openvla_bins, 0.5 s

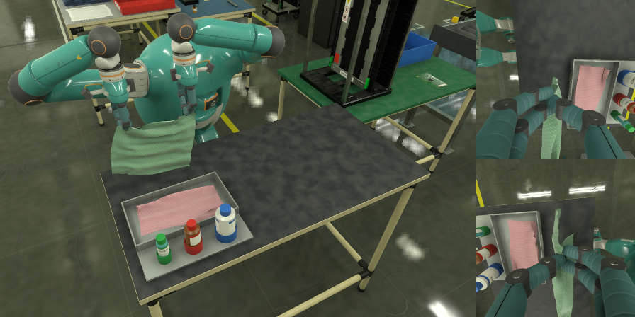R -306 -85 942, 1 78 62, -43 -56 71, 0, tips 0 4 142, 12 17 144, -12 15 146. L -141 -142 1010, 1 79 61, 43 55 -71, 0, tips 0 -3 143, 12 -10 144, -12 -1 146. Base. Camera 798, 1 -76 -66

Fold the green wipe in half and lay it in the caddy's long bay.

133 119 96 124 128 125 0 128 128 128 128 128 128 128 128 128 135 118 97 123 128 125 1 128 128 128 128 128 128 128 128 128 128 128 128
